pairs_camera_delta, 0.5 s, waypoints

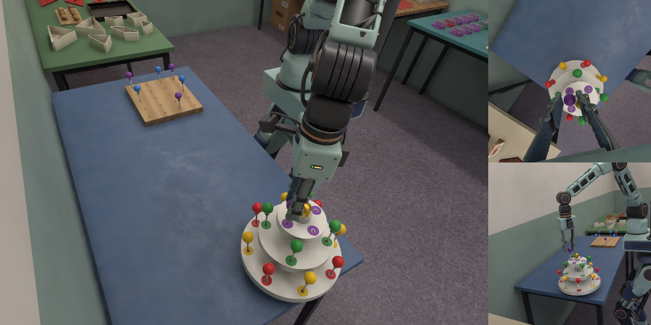R 97 79 581, -10 69 71, 12 -70 70, 33. Base. Camera 701, 7 -71 -70

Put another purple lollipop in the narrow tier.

position x=+2 y=-18 z=-18 grip=+7 | base forward=+0 left=+0 turn_left=+0.0
